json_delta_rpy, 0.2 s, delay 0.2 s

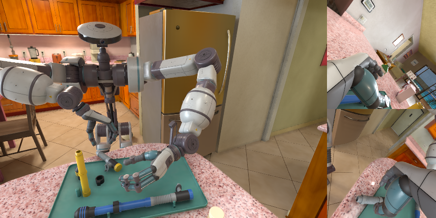R 433 6 114, 21 0 -98, -29 95 -7, 53, tips 21 21 153, 30 95 154, 6 95 154. L 723 133 167, -10 -97 -20, -99 10 1, 63, tips 22 -16 153, 30 -99 154, 6 -100 154. Camera 1204 165 585, -91 17 -38, 17 98 2

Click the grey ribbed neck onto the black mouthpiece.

{"right": {"position": {"x": 1.1, "y": -1.1, "z": -14.5}, "rotation": {"roll": -0.1, "pitch": -0.9, "yaw": 7.0}}, "left": {"position": {"x": 0.0, "y": -0.2, "z": 0.0}, "grip": 0.54}}
